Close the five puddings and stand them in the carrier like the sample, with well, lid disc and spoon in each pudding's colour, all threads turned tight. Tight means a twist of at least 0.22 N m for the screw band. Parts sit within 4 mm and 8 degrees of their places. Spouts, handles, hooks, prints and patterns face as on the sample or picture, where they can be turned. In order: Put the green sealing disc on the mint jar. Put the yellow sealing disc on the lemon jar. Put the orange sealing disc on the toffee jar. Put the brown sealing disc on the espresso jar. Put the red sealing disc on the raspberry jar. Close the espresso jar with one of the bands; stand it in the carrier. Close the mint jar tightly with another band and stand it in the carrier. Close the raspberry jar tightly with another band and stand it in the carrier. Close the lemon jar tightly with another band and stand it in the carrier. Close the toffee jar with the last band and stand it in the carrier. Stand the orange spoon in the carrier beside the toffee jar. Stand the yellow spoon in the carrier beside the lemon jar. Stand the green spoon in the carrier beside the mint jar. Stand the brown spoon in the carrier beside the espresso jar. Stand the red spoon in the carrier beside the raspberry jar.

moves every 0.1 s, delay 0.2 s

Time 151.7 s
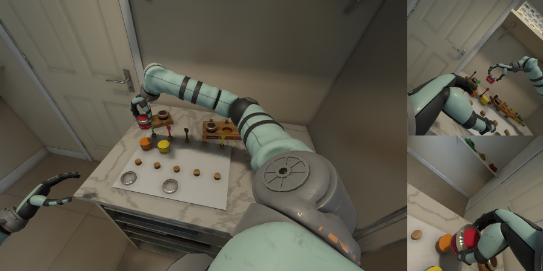C543 R446598384501600499414501551051t514507604i518571605m503571605e534569350 L408610312595503530530500405068t513501604i518420606m503420605e405605211 E452541

R535497549501518500500
R541498544501519500500
R547498537501520500500
R552498531501520500500
R556497524501520499500
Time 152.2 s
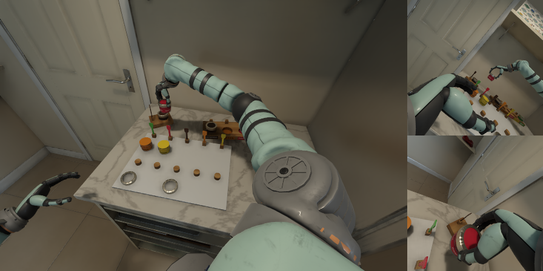C543 R463598413500600499435501576051t514507604i518571605m503571605e536566351 L408610312595504530530500405068t513501604i518420606m503420605e405605211 E452541

R558498516500519499500
R560498509500518500500
R561497504501516500500
R561497499501515499500
R561498495500514499500
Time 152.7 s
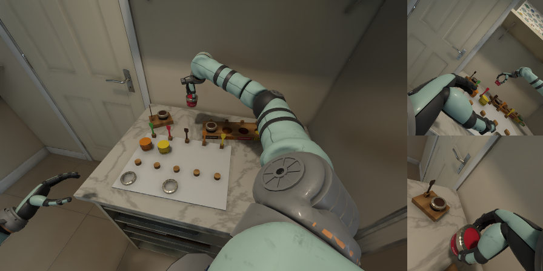C543 R497598425499600499470500595051t514507604i518571605m503571605e557561348 L408610312595504530530500405068t513501604i518420606m503420605e405605210 E452541

R560500491499512500500
R560502489500511500500
R559506486500511500500
R558511484499510500500
R554519483499510499500
